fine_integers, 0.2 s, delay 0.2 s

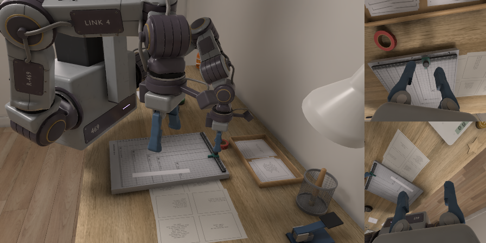R 358 -219 1043, 0 0 -100, 0 -100 0, 72. L 387 117 831, 0 0 -100, 21 -98 0, 38. Base. Camera 544 -619 1317, -31 82 -49, 92 38 5
35788,-21905,104321,-31414,10,5,7200,38729,11688,83059,-31224,-3384,-57,3824,0,0,0

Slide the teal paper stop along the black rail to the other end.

35793,-21898,104326,-31418,9,-3,7200,38540,11614,82711,-31254,-3322,39,3824,-9,-7,1
